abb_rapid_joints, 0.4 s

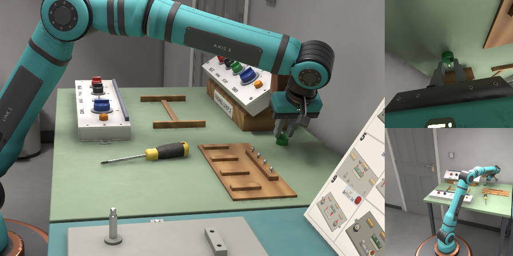R joints 5 26 76 28 91 -117, 870 41 34, -18 49 -85, -94 -33 0, 23. Base. Camera 774 -1249 448, -10 95 -31, 99 11 4
MoveAbsJ [4.7,26.1,76.4,28.4,91.3,-116.9], vmax, fine, tool0;
g_MoveTo 22.9;
Set_base [0.0,0.0,0.0];

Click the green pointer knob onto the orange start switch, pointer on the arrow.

MoveAbsJ [4.7,26.1,76.6,28.6,90.8,-117.3], vmax, fine, tool0;
g_MoveTo 0.0;
Set_base [0.1,0.2,0.0];
